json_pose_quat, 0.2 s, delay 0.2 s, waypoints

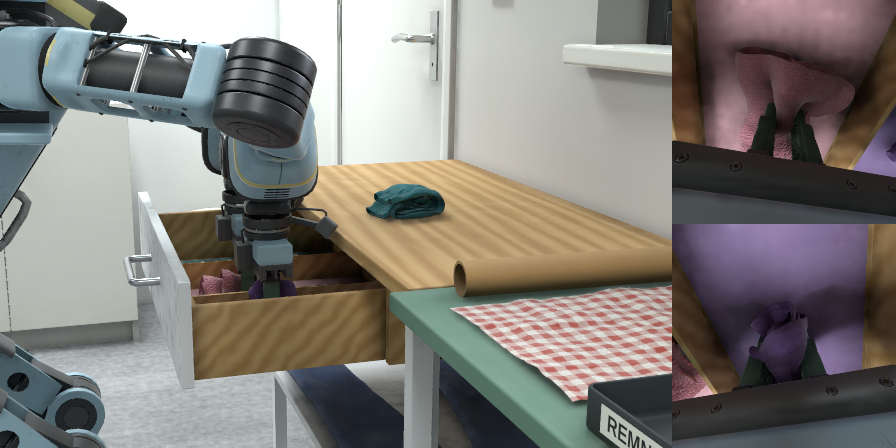R 406 -174 655, 0 0 -100, 2 -100 0, 27. L 404 -1 656, 0 0 -100, 0 -100 0, 17. Base. Camera 166 -1429 1085, 25 94 -22, 97 -26 0
{"right": {"position": [0.406, -0.174, 0.655], "rotation": [0.000, -1.000, -0.008, 0.001], "gripper": 0.027}, "left": {"position": [0.404, -0.001, 0.656], "rotation": [0.000, 1.000, -0.002, -0.002], "gripper": 0.017}, "base": [0.000, 0.000, 0.000]}

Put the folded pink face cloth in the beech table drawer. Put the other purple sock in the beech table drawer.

{"right": {"position": [0.406, -0.174, 0.647], "rotation": [0.000, -1.000, -0.006, -0.002], "gripper": 0.067}, "left": {"rotation": [0.000, 1.000, -0.002, -0.001], "gripper": 0.062}}
